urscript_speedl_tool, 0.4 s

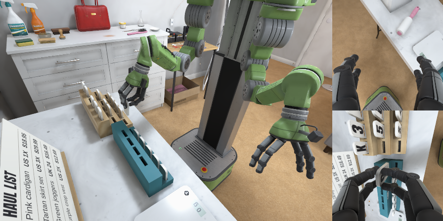R -133 443 629, -32 92 -22, 76 39 51, 3, tips 18 -25 147, 18 -6 134, -18 -7 133, -18 -27 148. L 359 424 309, -8 88 -47, -100 -8 3, 126, tips 18 74 147, 18 -74 147, -18 -74 147, -18 74 147. Base. Camera 611, 3 60 80, 100 -6 0

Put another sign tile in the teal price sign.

speedl(in_tool([-0.053, 0.025, 0.032, 0.00, 0.00, 0.00]), a=5) # right
rq_move(255) # right
set_thumb([0.000, 0.000, 0.000]) # right
set_index([0.000, 0.000, 0.000]) # right
set_middle([0.000, 0.000, 0.000]) # right
set_ring([0.000, 0.000, 0.000]) # right
speedl(in_tool([0.000, 0.000, 0.000, 0.00, 0.00, 0.00]), a=5) # left
rq_move(0) # left
set_thumb([0.000, 0.000, 0.000]) # left
set_index([0.000, 0.000, 0.000]) # left
set_middle([0.000, 0.000, 0.000]) # left
set_ring([0.000, 0.000, 0.000]) # left
set_base([0.000, 0.000, 0.000])
